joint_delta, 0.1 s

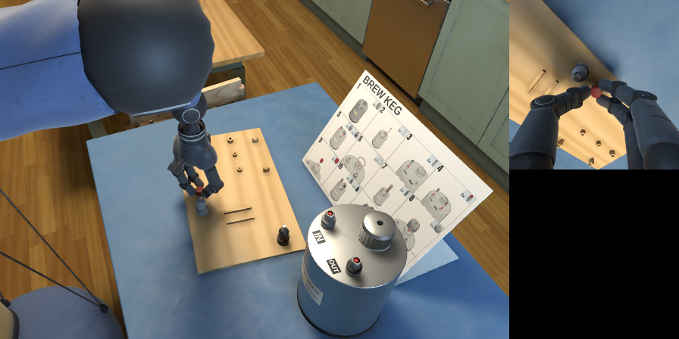R joints 105 12 -126 110 -54 3 50, 650 25 52, 0 0 -100, -70 71 0, 10, tips 0 -17 176, 15 16 177, -15 15 178. Torso joints 786. Base. Camera 651 -658 845, 13 67 -73, 98 -19 0

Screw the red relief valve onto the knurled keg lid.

R530506502509495527489490t500511496i500492497m500491496 T499 B500500500
